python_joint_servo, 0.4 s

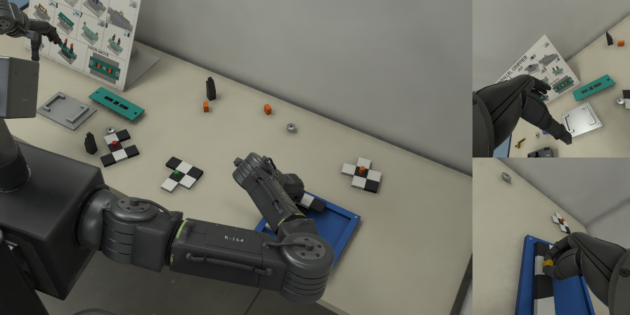R joints 61 84 -80 126 35 -77 91, 434 -404 44, 0 -7 -100, 77 -63 4, 6, tips 12 31 104, 20 49 105, 5 49 105, -8 35 47, -18 35 43. L joints 104 69 -83 118 76 -81 50, 497 274 257, 0 0 -100, -100 0 0, 81, tips 13 10 103, 18 -89 104, 3 -90 105, -11 -90 102, -24 -88 86. Torso joints 656. Base. Camera -346 -572 1110, 61 24 -75, 37 -93 0
right.servo_j([1.056, 1.469, -1.389, 2.203, 0.618, -1.352, 1.596])
right.gripper.move(0.006)
right.move_thumb(0.012, 0.031, 0.104)
right.move_index(0.020, 0.049, 0.105)
right.move_middle(0.005, 0.049, 0.105)
right.move_ring(-0.008, 0.035, 0.047)
right.move_little(-0.018, 0.035, 0.043)
left.servo_j([1.809, 1.208, -1.445, 2.062, 1.322, -1.413, 0.865])
left.gripper.move(0.081)
left.move_thumb(0.013, 0.010, 0.103)
left.move_index(0.018, -0.089, 0.104)
left.move_middle(0.003, -0.090, 0.105)
left.move_ring(-0.011, -0.090, 0.102)
left.move_little(-0.024, -0.088, 0.086)
torso.move(0.656)
base.move(0.000, 0.000, 0.000)

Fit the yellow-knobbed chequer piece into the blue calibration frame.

right.servo_j([1.045, 1.453, -1.395, 2.187, 0.613, -1.356, 1.612])
right.gripper.move(0.000)
right.move_thumb(0.013, 0.046, 0.099)
right.move_index(0.018, 0.041, 0.102)
right.move_middle(0.005, 0.042, 0.102)
right.move_ring(-0.008, 0.034, 0.048)
